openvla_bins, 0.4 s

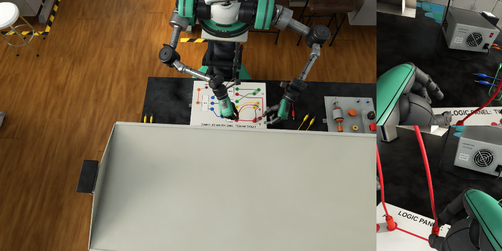R 255 -48 1417, 57 37 73, -7 91 -41, 2, tips 15 33 124, 17 55 126, 7 45 62, -10 43 56, -22 42 51. L 393 -34 1379, -69 35 64, -9 -91 40, 12, tips 15 -28 125, 15 -66 126, 7 -43 74, -10 -40 66, -22 -39 60. Base. Camera 1396, -8 -39 -92

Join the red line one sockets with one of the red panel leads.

128 130 132 128 128 128 0 129 128 128 128 128 128 128 128 128 128 128 128 128 128 128 128 128 128 128 128 128 30 128 128 128 128 128 128 128 128 128 128 128 128 128 128 128 128 128 128
